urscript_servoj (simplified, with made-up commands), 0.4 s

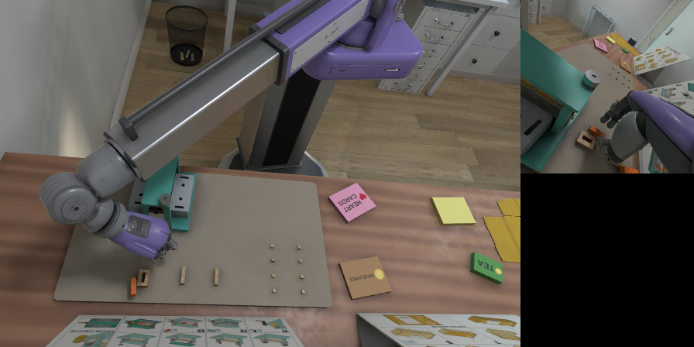R joints 57 80 316 27 -106 -128, 485 -543 56, -5 1 -100, 29 96 0, 23, tips 15 29 122, 24 66 123, 6 66 122, -8 32 78, -18 32 70. Torso joints 697. Base. Camera 800 -519 766, -53 27 -81, 23 96 18
servoj([0.9936, 1.3926, 0.316, 0.4644, -1.8467, -2.2323])
rq_move(193)
set_thumb([0.015, 0.029, 0.122])
set_index([0.024, 0.066, 0.123])
set_middle([0.006, 0.066, 0.122])
set_ring([-0.008, 0.032, 0.078])
set_little([-0.018, 0.032, 0.070])
set_torso([0.697])
set_base([0.000, 0.000, 0.0000])

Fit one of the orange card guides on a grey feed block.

servoj([0.9943, 1.3878, 0.316, 0.4654, -1.8412, -2.2331])
rq_move(194)
set_ring([-0.008, 0.031, 0.078])
set_little([-0.018, 0.032, 0.071])
set_base([0.000, 0.000, 0.0001])
